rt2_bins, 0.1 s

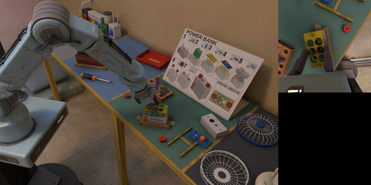R 615 181 89, 50 1 -87, 1 -100 0, 45. Base. Camera 706 -486 725, -18 76 -63, 97 23 0

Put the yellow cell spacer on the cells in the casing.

0 128 128 124 128 128 128 108 128 128 128
